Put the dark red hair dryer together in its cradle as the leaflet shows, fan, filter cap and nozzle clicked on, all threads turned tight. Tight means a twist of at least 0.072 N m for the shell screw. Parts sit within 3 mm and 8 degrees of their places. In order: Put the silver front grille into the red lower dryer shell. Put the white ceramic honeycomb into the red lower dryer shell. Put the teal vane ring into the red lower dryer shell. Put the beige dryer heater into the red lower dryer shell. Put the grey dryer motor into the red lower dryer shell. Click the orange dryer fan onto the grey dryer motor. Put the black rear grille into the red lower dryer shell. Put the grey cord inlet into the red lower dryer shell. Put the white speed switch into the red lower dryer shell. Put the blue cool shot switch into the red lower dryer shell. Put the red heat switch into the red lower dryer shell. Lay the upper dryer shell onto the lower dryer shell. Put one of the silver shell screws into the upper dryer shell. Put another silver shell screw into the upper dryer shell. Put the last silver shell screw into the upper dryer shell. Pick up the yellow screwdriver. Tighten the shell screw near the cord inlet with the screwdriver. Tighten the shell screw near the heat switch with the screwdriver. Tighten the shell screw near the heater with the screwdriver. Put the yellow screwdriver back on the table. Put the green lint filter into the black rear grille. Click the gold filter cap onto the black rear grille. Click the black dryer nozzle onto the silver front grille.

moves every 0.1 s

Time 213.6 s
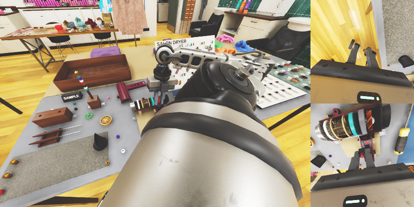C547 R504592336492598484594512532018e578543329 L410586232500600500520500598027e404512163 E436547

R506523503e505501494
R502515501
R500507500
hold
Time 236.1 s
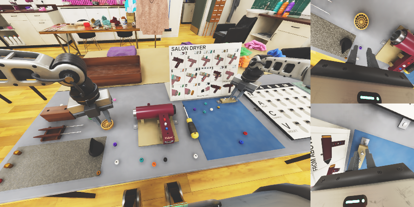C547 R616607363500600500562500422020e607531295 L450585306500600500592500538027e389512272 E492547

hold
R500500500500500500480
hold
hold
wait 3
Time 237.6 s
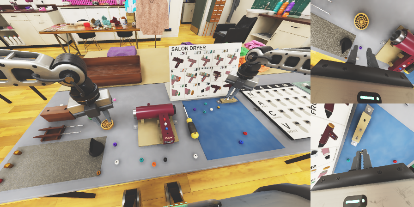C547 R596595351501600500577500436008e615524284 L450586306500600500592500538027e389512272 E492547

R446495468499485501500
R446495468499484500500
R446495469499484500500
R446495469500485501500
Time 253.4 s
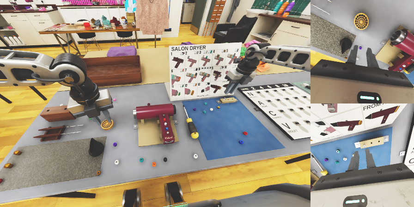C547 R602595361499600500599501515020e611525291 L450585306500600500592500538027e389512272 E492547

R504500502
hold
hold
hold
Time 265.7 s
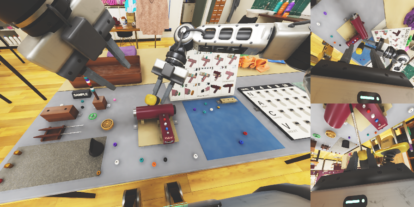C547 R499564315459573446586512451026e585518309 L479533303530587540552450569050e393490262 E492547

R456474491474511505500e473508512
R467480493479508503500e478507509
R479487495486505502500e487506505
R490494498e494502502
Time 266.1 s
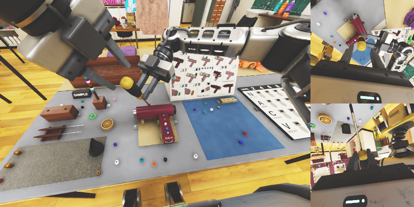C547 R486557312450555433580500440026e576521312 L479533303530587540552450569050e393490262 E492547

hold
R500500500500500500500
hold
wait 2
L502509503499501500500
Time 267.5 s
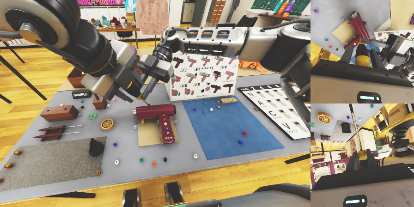C547 R486557312450555433580500440026e576521313 L485551311530587538552451570050e399494273 E492547

hold
hold
L500499500500500500460
L500499500500500500460
L500500500500500500460
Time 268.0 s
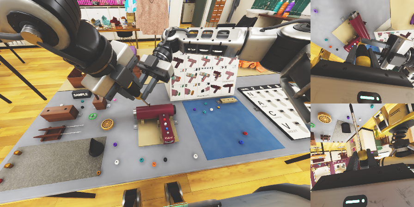C547 R486557312450555433580500440026e576521313 L485551311530587538552451570029e399494273 E492547

L500500500500500500490
L500500500500500500490
L500500500500500500490
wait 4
R500500500500500500519
hold
hold
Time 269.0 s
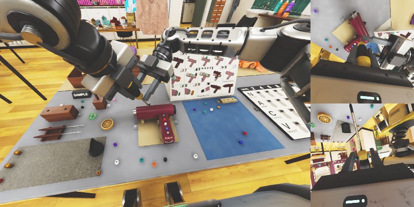C547 R486557312450555433580500440045e576521313 L485551311530587538552451570029e399494273 E492547

hold
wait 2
R502497503
R506493508
R513489515500501500500
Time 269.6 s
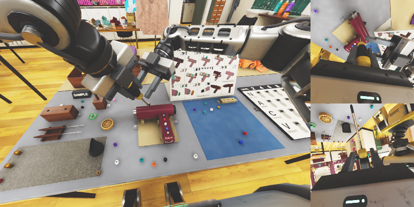C547 R488555314450555433580500440045e576521312 L485551311530587538552451570029e399494273 E492547

R520488520501502499500
R524499517502506497500
R526521506504511494500
R527541495505516493500 L504500499498500501500
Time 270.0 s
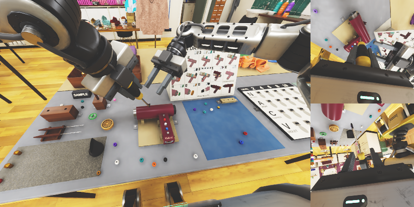C547 R498559319446561442572498431045e583519310 L485551311530587538552452570029e399494273 E492547

R528551488506519493500 L510501497496499503500
R529555486505521493460 L521504493491498506500
R528555486505522494460 L534506488486496510500
R524551488504519496469 L543507485482495513500
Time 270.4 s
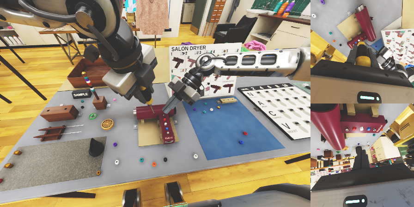C547 R510582314437569465548499412001e602524299 L496553307519595524554470579029e412491280 E492547

R517544491503513498500 L547507483480495515500
R509535495502507499500 L541509484482496513500
R503525499 L531512488487497509500
R501516500 L518514493493498505500
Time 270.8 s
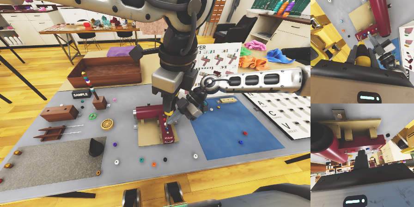C547 R513596312435571472539500408000e607529294 L512558301501600501552498586029e439491289 E492547

R500509500500500500500 L507513497497499502500
R500504500 L501509500
R500503500
hold
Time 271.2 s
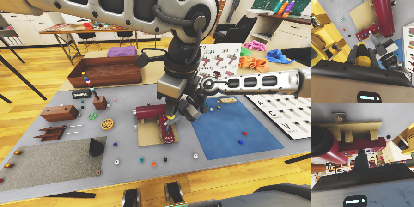C547 R513597312434570473539500408000e607530295 L513561301500600500551500586029e442493291 E492547

hold
L503503503500502500500
L505506506500503500500
L504509505
L502510502500505500500
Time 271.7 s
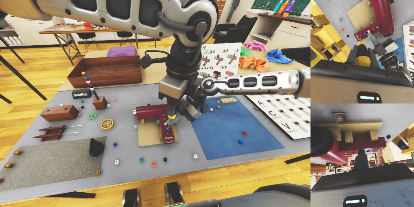C547 R513597312434570473539500408000e607530295 L514563303500600500554500584029e444494292 E492547

L501507499500525500500
L501504497500547500500
L501504497500558500500
L501504497500561500500
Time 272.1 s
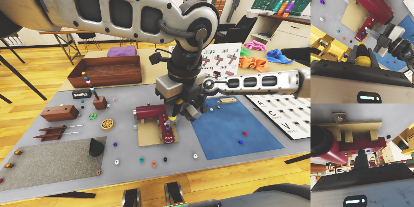C547 R513597312434570473539501408000e607530295 L515564302500600500590500543029e444499294 E492547

L500504497500561500500
L499504496500561500500
L498504497499561500500
L497504497499561500500
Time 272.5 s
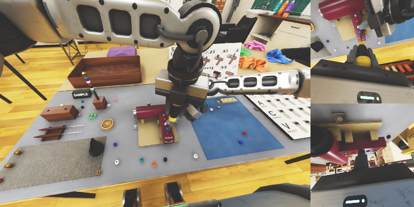C547 R513597312434570473539501408000e607530295 L514564300500600501590501457029e443504296 E492547

L496504498499561500500
L496504498499561500500
L495504499499561500500
L495504500499561500500e495509502
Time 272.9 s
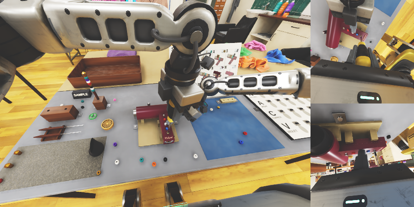C547 R513597312434570473539501408000e607530295 L513564299500600501524501403029e441509298 E492547

Re498497502 L495504501499561500500e496509502
L496504502500561501500
L496504503500562501500
L497504504500562501500
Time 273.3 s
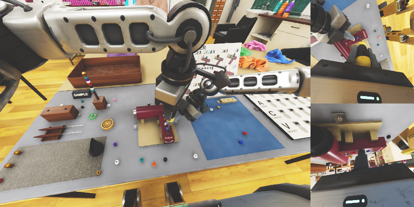C547 R513597312434570473539501408000e607529295 L511564300500600501439501421029e439513298 E492547

L497504504499561501500
L498504505500561501500
L499504505500561501500
L500504505500561501500
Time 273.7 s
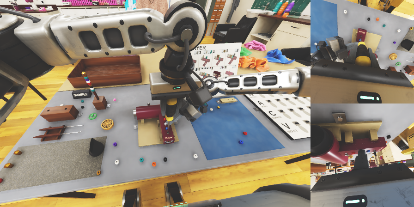C547 R513597312434570473539501408000e607529295 L511564302501600500400501497029e439517299 E492547

L501504504500561501500
L501504504500557501500
L501504503500536501500
L500504502501514500500
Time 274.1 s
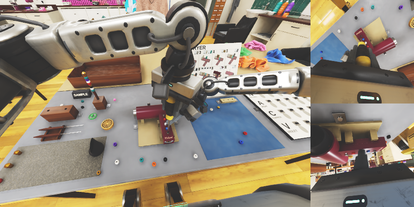C547 R513597312434570473539501408000e607529295 L512564303500600499424501565029e440520300 E492547

L499504501501503500500
hold
L499503501
L500498501500501501500
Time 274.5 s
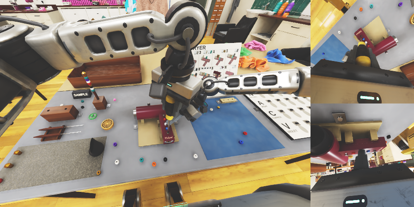C547 R513597312434570473539500408000e607529295 L511564303501600500426501568029e440520300 E492547

L499492501500499501500
L498492500501478501500
L498496498501453500500
L498499497500441499500
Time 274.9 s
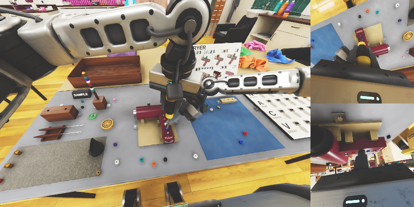C547 R513597312434570473539500408000e607529295 L511562302500600500405500530029e440517299 E492547

L499500497499440499500
L500500496499439500500
L501500496500439500500e500489498
L502500496500439500500e500486497
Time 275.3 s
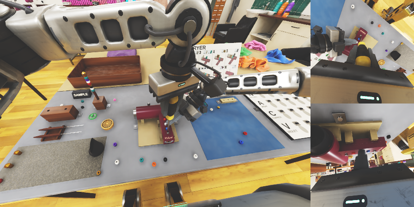C547 R513597312434570473539500408000e607529295 L511562300500600500417500445029e439514298 E492547

L502500497500439500500
L503500498500439500500
L503500498500439500500
L504500499500439500500
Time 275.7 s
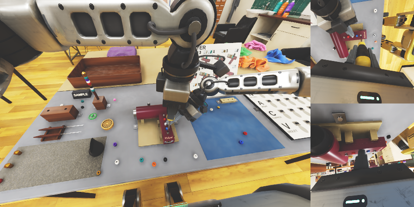C547 R513597312434570473539500408000e607529295 L512562299500600500491500400029e440509297 E492547

L504500500500440500500
L504500501500440500500
L504500502500439500500
L503500502500439500500
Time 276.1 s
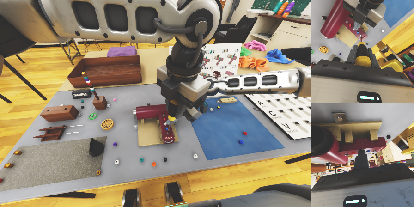C547 R513597312434570473539500408000e607529295 L514562300500600500572500430029e442504296 E492547

L503500503500439500500
L502500504501439500500
L501500504500439500500e504482492
L500499505500439500500e503482492
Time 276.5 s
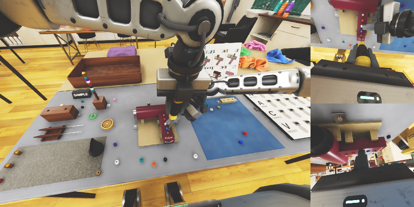C547 R513597312434570473539500408000e607529295 L514562301500600500599500513029e443498293 E492547

L500499505500439500500
L499501504500439500500
L498504503500443500500
L498507502500464500500
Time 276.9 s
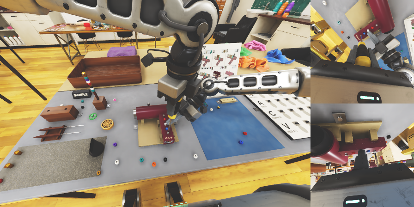C547 R513597312434570473539500408000e607529295 L514563303500600500557500582029e445492290 E492547

L500509501500491500500
L501507499500523500500
L502504498501547500500
L502504497500559499500
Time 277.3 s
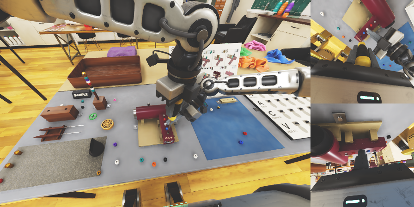C547 R513597312434570473539501408000e607529295 L514564302499600500585501553029e445494292 E492547

L501504497500562499500
L500504497500562499500
L500504497499561499500
L499504497499561500500
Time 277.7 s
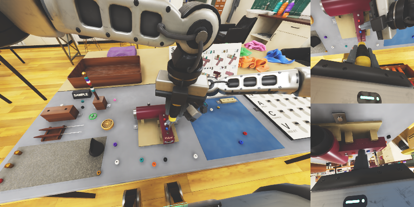C547 R513597312434570473539500408000e607529295 L514564301499600500595501468029e443500295 E492547

L498504497499562499500
L497504497499562499500
L496504498499562500500
L496504499499562500500
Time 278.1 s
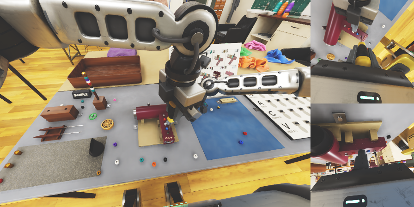C547 R513597312434570473539501408000e607529295 L513564299500600501535501406029e441506297 E492547

L495504500499562500500
L495504501499562500500
L496504501499562501500
L496504502499561501500
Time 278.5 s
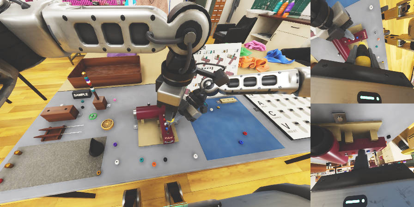C547 R513597312434570473539500408000e607529295 L512564300501600501449501414029e439511298 E492547

L497504503499562501500
L497504504499562501500e500510502
L498504504500562501500e499507501
L499504505500561501500
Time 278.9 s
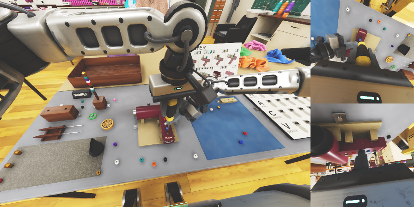C547 R513596312434570473539501408000e607529295 L511564301501600500401501485029e438514299 E492547

L500504505500561501500
L500504505500562501500
L501504504500558501500
L501504503500537501500
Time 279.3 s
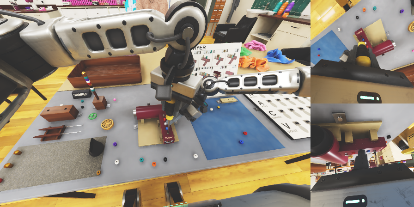C547 R513596312434570473539501408000e607529295 L512564303501600499422501563029e439518299 E492547

L500504502501515501500
hold
hold
L499498502500502501500
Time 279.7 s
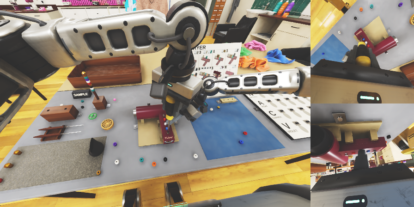C547 R513596312434570473539501408000e607529295 L512564303500600499426501567029e440518299 E492547

L499492501500499501500
L498492500501477500500
L498496498501454500500
L498500497500442500500
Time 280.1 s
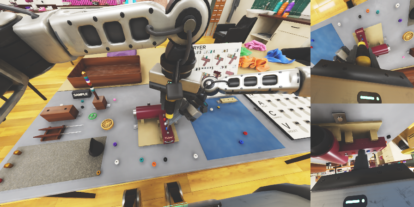C547 R513596312434570473539500408000e607529295 L511562302500600500405500530029e439516299 E492547

L499500496500439500500
L499500496500439500500
L500500497500439500500
L502500497500439499500e500487497
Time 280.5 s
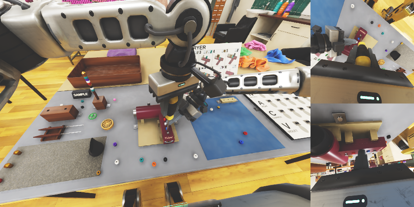C547 R513596312434570473539500408000e607529295 L511562300500600500417500444029e439512298 E492547

L503500497500439499500
L503500497500439500500
L503500498500442500500
L503500499500456500500
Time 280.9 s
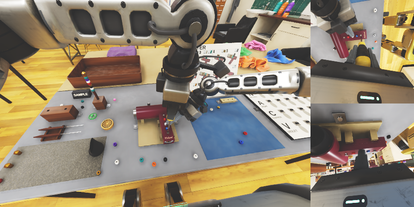C547 R513597312434570473539500408000e607529295 L512562299500600500487500401029e440507297 E492547

L502500500500471499500
L501500501500478500500
L501500500500480500500
L502500500500480500500
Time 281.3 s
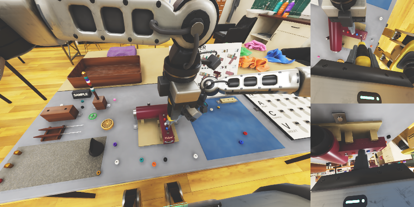C547 R513597312434570473539500408000e607529295 L513562299500600500520500402029e441505296 E492547

L502500500500477500500
L502499501500464500500
L503500502500449500500
L503500503500441500500e504484494
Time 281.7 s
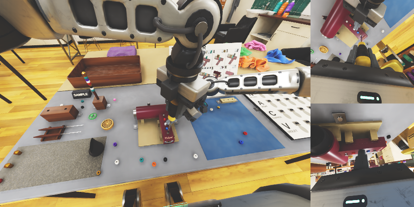C547 R513597312434570473539500408000e607529295 L514562300500600500572500431029e442502295 E492547

L503500504500439500500
L502499504500439500500
L502500504500440500500
L500500504500440500500
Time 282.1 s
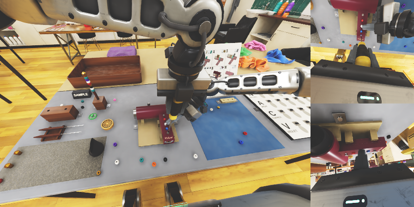C547 R513597312434570473539500408000e607529295 L515562301500600500599500512029e444496292 E492547

L500500504500442500500
L499500503500455500500
L499501502500470500500
L499501501500479500500
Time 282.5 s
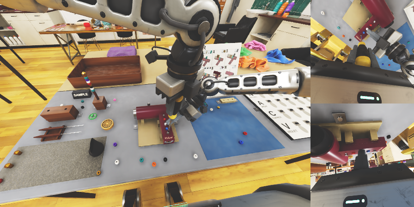C547 R513597312434570473539500408000e607529295 L514562302500600500575500566029e445491290 E492547

L499501501500481500500
L499501502500480500500
L500502501500481500500
L500505501500488500500
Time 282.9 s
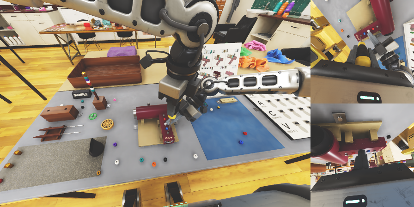C547 R513597312434570473539500408000e607529295 L514563303500600500554500584029e446489289 E492547

L500509501500497500500
L500507500500508500500
L501505500501516499500
L501505500501520499500
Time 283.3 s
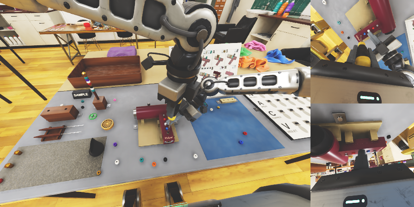C547 R513597312434570473539501408000e607529295 L514564302500600500565500576029e446490290 E492547

L501504500500521499500
L501504500500521499500
L501504500500521499500
L501504500500521499500
